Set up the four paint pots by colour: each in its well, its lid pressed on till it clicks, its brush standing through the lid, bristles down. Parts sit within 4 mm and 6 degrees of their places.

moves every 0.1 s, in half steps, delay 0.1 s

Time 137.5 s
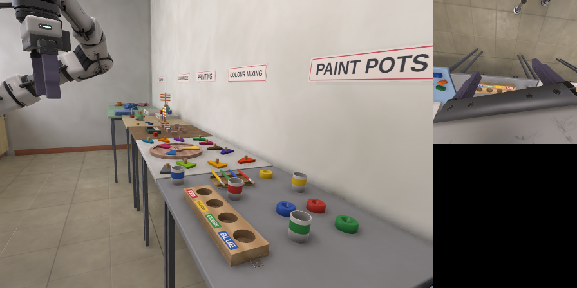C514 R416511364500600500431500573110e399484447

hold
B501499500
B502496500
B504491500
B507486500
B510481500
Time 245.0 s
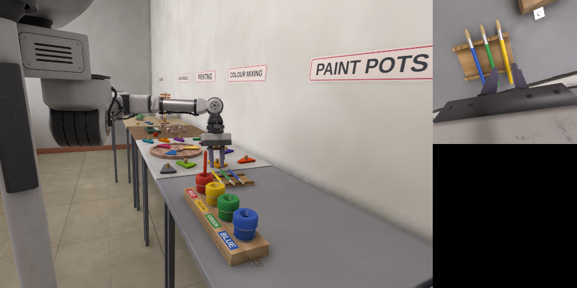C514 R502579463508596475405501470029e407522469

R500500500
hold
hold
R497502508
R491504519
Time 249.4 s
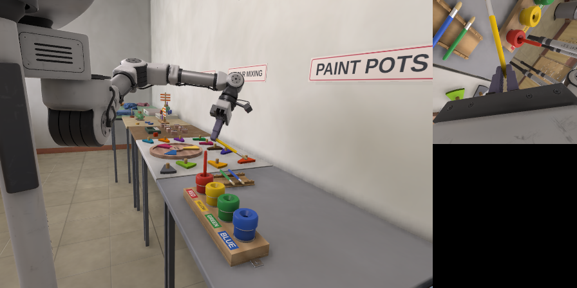C514 R497547446470583453494449414008e425493464

R502484454492470525500
R504484454492470527500e515484492
R502486454489472529500e515494496
R502486454491474531500e513514504
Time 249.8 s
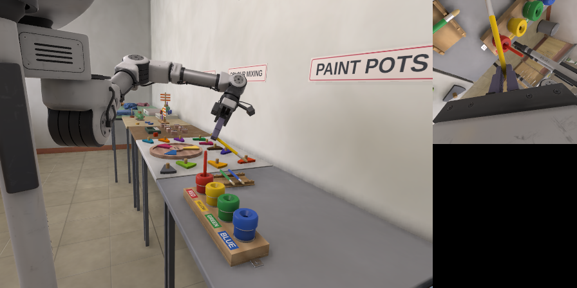C514 R497544437466574441522445419008e428490463

R501486456491476533500e515518507
R501484456493478533500
R501484456492478535500e518502499
R502484454494480536500e517518505
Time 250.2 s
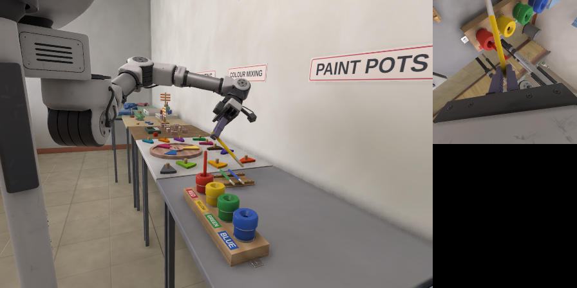C514 R497541429461563433544448426008e430492463

R501484456494484537500e522518504
R499484455496486538500
R500484453497488540500e527500496
R500484453497490540500e524514502
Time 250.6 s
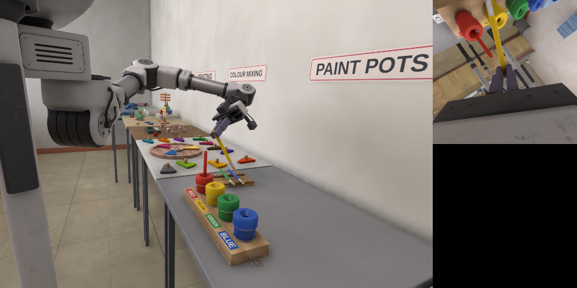C514 R498537419454548426566462435008e436494463

R502484454499490540500e526514500
R502484452500488538500e520514501
R503482448502486537500e514514502
R504484448502482535500e504508503
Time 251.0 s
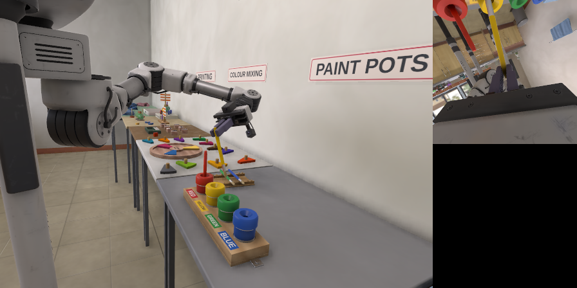C514 R498534409449535422578482441008e440497463

R506488452501480531500e497508504
R505490458502480525500e491514507
R503494470501484516500e489514506
R503498482500488510500
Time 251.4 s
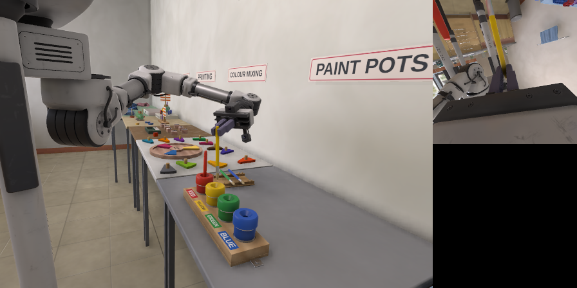C514 R499532400453527416587498451008e439499464

R502500490499494506500
R501500496
hold
hold
R502510500
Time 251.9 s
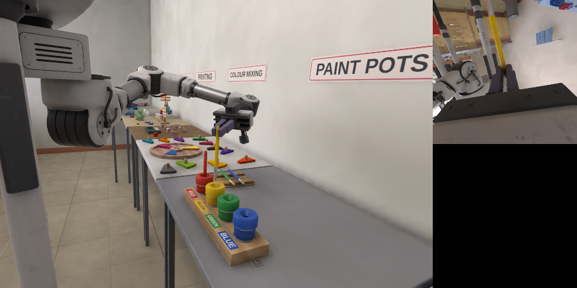C514 R499532399455525414588500453008e439499464

R502522500
R502530500500500498500
R500532500
R500534500
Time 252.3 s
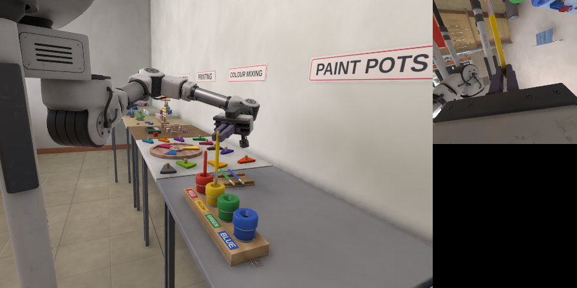C514 R499537399455526414588499453008e439502465

R500538500
R500546500
R500554500
R500556500
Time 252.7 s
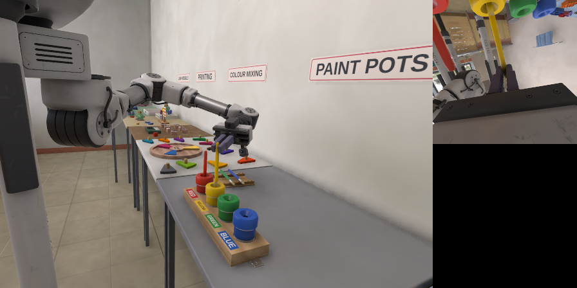C514 R499546399455526415588499453008e441507466

R500550500
R500536500
R500524500
R500512500
